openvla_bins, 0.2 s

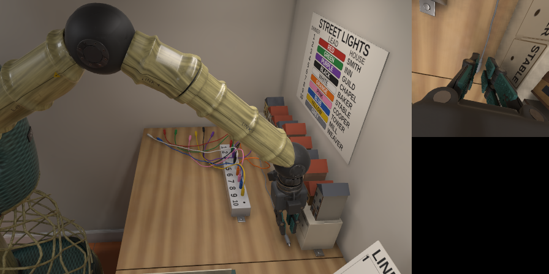R 226 243 830, 10 82 57, 99 -14 2, 17. Base. Camera 718, 1 -83 -55

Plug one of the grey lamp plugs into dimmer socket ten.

130 138 136 128 128 126 38 128 128 128
